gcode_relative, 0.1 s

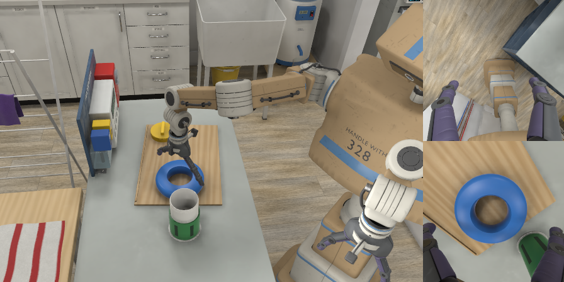R 333 -537 963, 0 1 -100, 0 100 1, 126, tips 0 -102 126, 0 102 129. L 402 76 1170, 0 0 -100, 0 -100 0, 126, tips 0 75 146, 0 -74 147. Base. Camera 933 108 1911, -56 -48 -68, -67 74 4

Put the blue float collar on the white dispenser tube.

T1 G91 G1 X-0.5 Y-0.8 Z-1.3
